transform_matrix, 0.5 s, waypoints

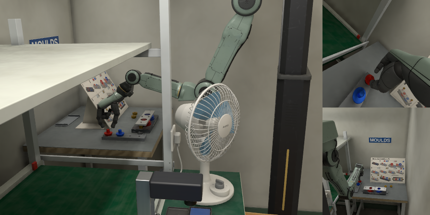R 693 128 869, 6 2 -100, 93 37 6, 15, tips 19 32 149, 20 80 150, 8 52 90, -13 49 80. Base. Camera -59 1437 1371, 33 -90 -27, -94 -33 -3
matrix: -0.368 0.928 0.056 0.693 0.930 0.367 0.024 0.128 0.002 0.061 -0.998 0.869; gripper: 0.015; thumb: 0.019 0.032 0.149; index: 0.020 0.080 0.150; middle: 0.008 0.052 0.090; ring: -0.013 0.049 0.080
base: 0.000 0.000 0.000

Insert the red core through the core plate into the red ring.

matrix: -0.362 0.931 0.054 0.693 0.932 0.362 0.019 0.128 -0.002 0.057 -0.998 0.848; gripper: 0.005; thumb: 0.019 0.039 0.149; index: 0.022 0.072 0.150; middle: 0.008 0.053 0.090; ring: -0.013 0.049 0.079
